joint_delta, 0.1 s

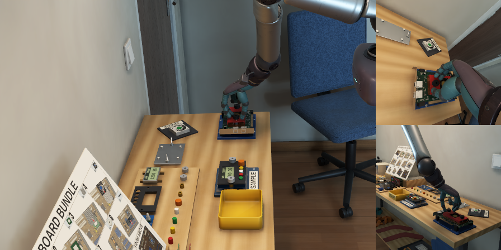R joints -15 70 -41 112 -30 -36 66, 504 -167 887, 0 0 -100, 90 -44 0, 29, tips 15 25 124, 24 68 125, 6 69 125, -10 40 66, -22 39 59. Torso joints 836. Base. Camera 335 1633 1756, 16 -88 -44, -99 -14 -8

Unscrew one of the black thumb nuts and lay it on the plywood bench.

R418495517448737835656501t500500500i500500500m500501499r500500500l500500499 B500500500
